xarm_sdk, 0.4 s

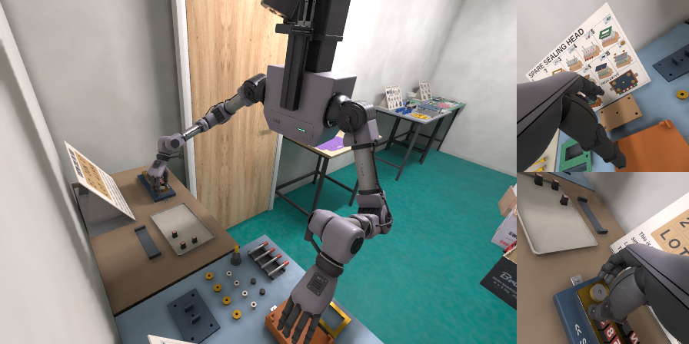R 391 -503 59, 0 0 -100, 88 47 1, 46, tips 15 16 125, 23 77 125, 5 77 126, -11 40 66, -27 38 60. L 487 386 198, 0 0 -100, -100 0 0, 96, tips 15 12 123, 26 -105 124, 5 -106 125, -16 -106 122, -40 -102 103. Base. Camera 838 516 795, -65 -56 -51, -69 72 8
right.set_servo_cartesian([391.3, -503.2, 59.4, 179.7, 0.0, 118.0])
right.set_gripper_position(407)
right.move_thumb(14.8, 16.0, 124.7)
right.move_index(23.2, 77.1, 125.5)
right.move_middle(5.0, 76.9, 125.6)
right.move_ring(-11.3, 39.8, 65.6)
right.move_little(-27.1, 37.8, 59.5)
left.set_servo_cartesian([486.9, 386.0, 198.2, -180.0, 0.0, -90.0])
left.set_gripper_position(850)
left.move_thumb(15.0, 12.0, 123.1)
left.move_index(25.9, -105.4, 124.4)
left.move_middle(5.0, -106.2, 125.3)
left.move_ring(-16.1, -106.3, 121.7)
left.move_little(-39.7, -102.0, 103.2)
base.move(0.0, 0.0, 0.0)

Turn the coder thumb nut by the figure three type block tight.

right.set_servo_cartesian([391.1, -503.0, 59.3, 179.7, -0.1, 118.0])
right.set_gripper_position(270)
right.move_thumb(14.8, 22.9, 124.7)
right.move_index(21.9, 69.0, 125.5)
right.move_middle(5.0, 67.1, 125.6)
right.move_ring(-11.3, 39.7, 65.7)
right.move_little(-27.3, 37.7, 59.6)
left.set_servo_cartesian([486.8, 386.0, 198.4, -180.0, 0.0, -90.0])
base.move(0.1, -0.2, 0.0)
